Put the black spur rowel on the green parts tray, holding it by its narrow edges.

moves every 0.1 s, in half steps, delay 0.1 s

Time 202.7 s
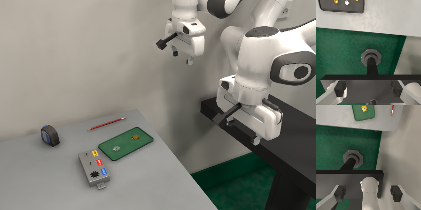C532 R520615518500600500449500586080e618540583 L555628421500600500449500586080e668535412

hold
R494502494
R487506485500498500500
R474512468500494500500
R461518450500494500500
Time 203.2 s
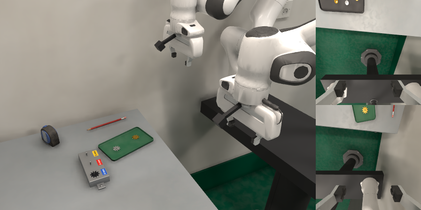C532 R517615516500600500448500585080e616539582 L556628421500600500449500586080e668535412

R448526435500494500500
R440530427500494500464
R436530422500494500500
R434532418498492502500
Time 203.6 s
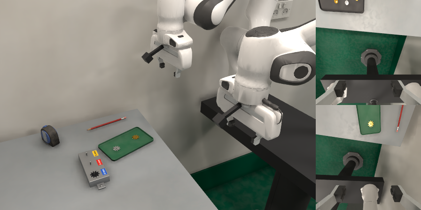C532 R505621501501600501444500583080e600534571 L555628421500600500449500586080e668535412

R434534420498492502500
R434534422498492502500
R434534422498492502500
R436536420500492502500
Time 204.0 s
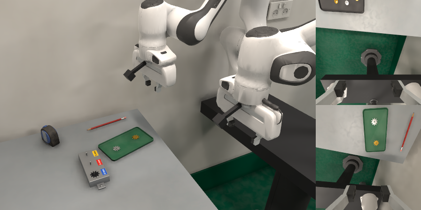C532 R491628483500600500438500579044e580535556 L555628421500600500449500586080e668535412

R436538420500492502500
R436538422498490500500
R436540424498490500500
R438542422498492502500
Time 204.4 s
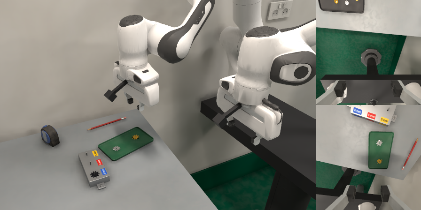C532 R476637466501600501433500574044e563543541 L556628421500600500449500586080e668535412

R438544422498492502500
R438546426498492502500
R438552428500494502500
R440554429500494502500
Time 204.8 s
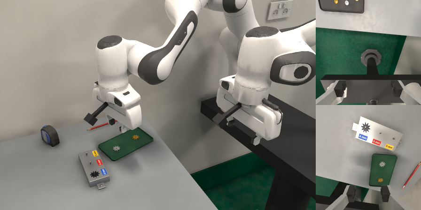C532 R463647449501600500429500570044e548557528 L555628421500600500449500586080e668535412

R444558431498494502500
R449562439498494502500
R459562452
R470558464498498502500
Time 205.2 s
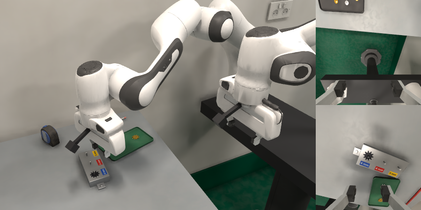C532 R451660435501600500426500567044e537579517 L555628421500600500449500586080e668535412

R479544479498498502500
R489530487
R494516494
hold
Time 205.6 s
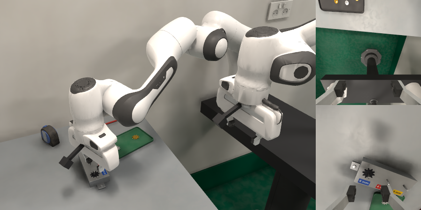C532 R447669431501600500425501566044e533595512 L555628421500600500449500586080e668535412

hold
hold
R500500500
R500502500
R498510498
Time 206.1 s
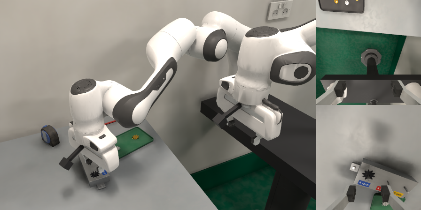C532 R447669431500600500425500566044e533595512 L555628421500600500449500586080e668535412

R496518498
R498524500
R500522500
R500520500
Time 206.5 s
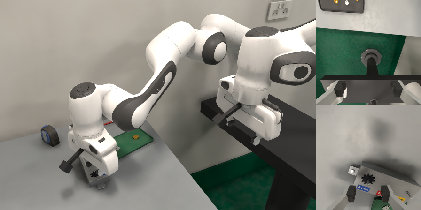C532 R447673431500600500425500566044e532598512 L555628421500600500449500586080e668535412

R500518500
R500512500
R498506498
hold
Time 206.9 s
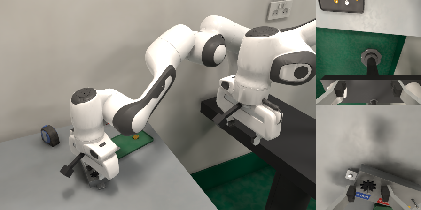C532 R447676431500600500425500566044e532600512 L555628421500600500449500586080e668535412

R500502500
R500500500500498500460
R500500500500498500460
R500500500500500500460
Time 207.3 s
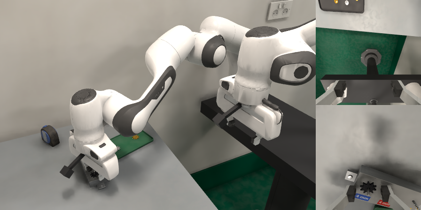C532 R446677430500600500425500566044e532601511 L556628421500600500449500586080e668535412

hold
R500500500500500500468
hold
hold
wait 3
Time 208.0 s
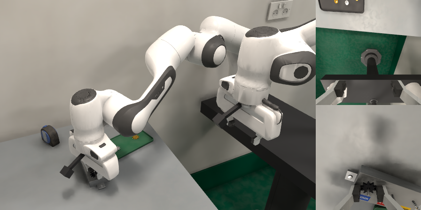C532 R446677430500600500424500566028e532601511 L555628421500600500449500586080e668535412

R500492500
R500486500
R500480500
R500478500
R500476500
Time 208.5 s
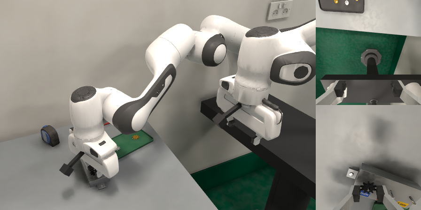C532 R446674430500600500424500566028e532599512 L555628421500600500449500586080e668535412

R502476504
R507478516
R514480533
R525482553
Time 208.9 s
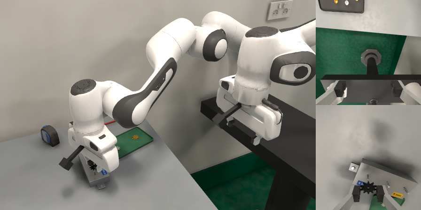C532 R447669432500600500424500566028e533593513 L555628421500600500449500586080e668535412

R534486574
R539492586
R541500590
R543508593
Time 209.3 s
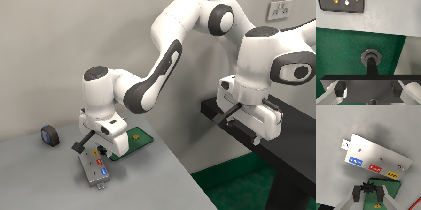C532 R454666447499600499424500566028e538572522 L556628421500600500449500586080e668535412

R543512591
R539518586
R536526576
R527532560
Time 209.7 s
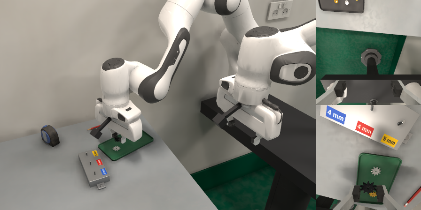C532 R463669467500600499424500565028e544558531 L556628421500600500449500586080e668535412

R520536541
R511530525
R503522510
R500512502
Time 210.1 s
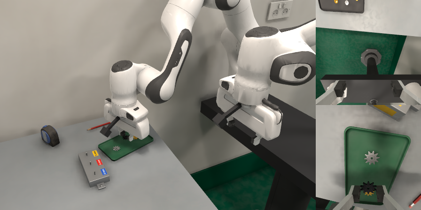C532 R468676477500600500424500566028e545556534 L555628421500600500449500586080e668535412

hold
hold
hold
hold
R500504498
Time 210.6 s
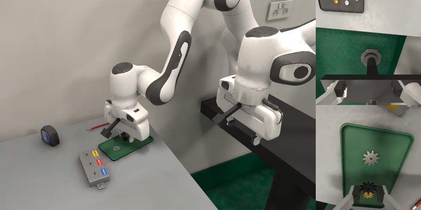C532 R468677477500600500424500566028e544557534 L555628421500600500449500586080e668535412

R500510498
R500512500
R500510502
R500510500
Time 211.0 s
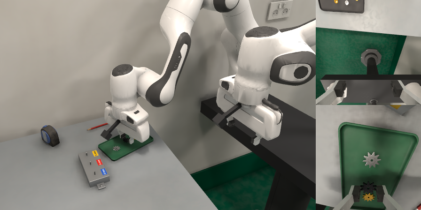C532 R468679477500600500424500566028e543558533 L555628421500600500449500586080e668535412

R500512500
R500512500
R500508500
R500506500
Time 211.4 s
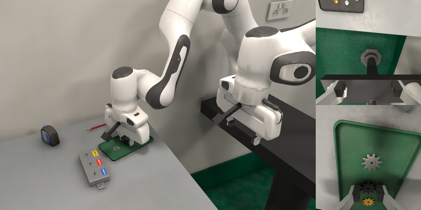C532 R468681477500600500424500566028e543559532 L555628421500600500449500586080e668535412

R500504500
R500504500
R500506500
R500508500
R500500500
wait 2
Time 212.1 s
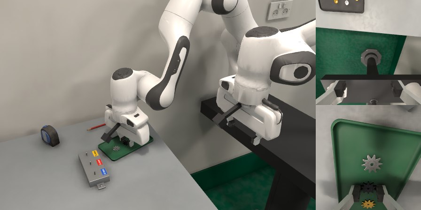C532 R468682477500600500424500566028e542559532 L556628421500600500449500586080e668535412

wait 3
R500500500500502500510
R500500500500502500508
hold
hold
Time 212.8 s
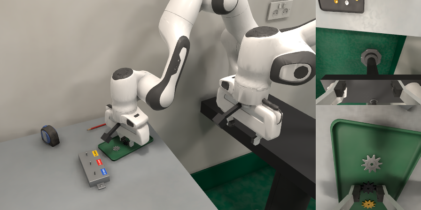C532 R468682477500600500425500566028e542559532 L555628421500600500449500586080e668535412

hold
hold
R500496500
R500488500
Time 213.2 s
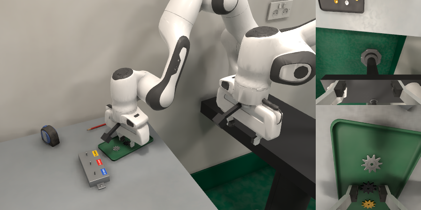C532 R468682477500600500425500566036e542559532 L555628421500600500449500586080e668535412

R500474500500500500540
R500458500500500500540
R500444500500500500540
R500438500500500500540
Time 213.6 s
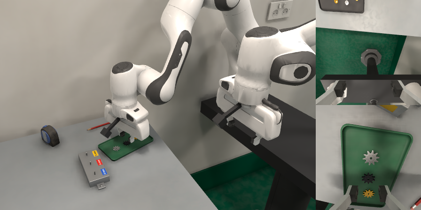C532 R468675477500600500425500566036e545556534 L555628421500600500449500586080e668535412

R500444500500500500540
R500460500500500500519
R500476500
R500490500
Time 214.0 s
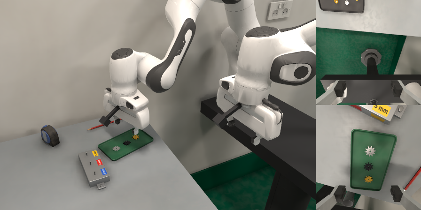C532 R468664477500600499425500566080e549551537 L556628421500600500449500586080e668535412

hold
hold
hold
hold
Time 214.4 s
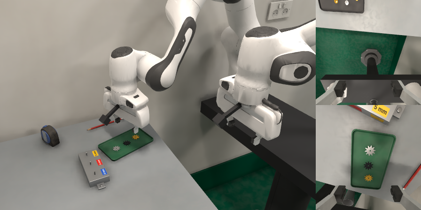C532 R468663477500600499425500566080e550551537 L555628421500600500449500586080e668535412

hold
hold
hold
hold
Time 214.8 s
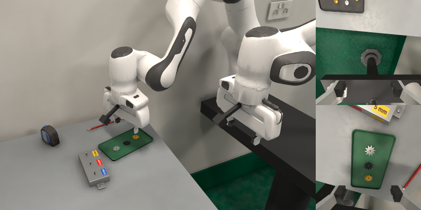C532 R468663477500600500425500566080e550551537 L555628421500600500449500586080e668535412

done
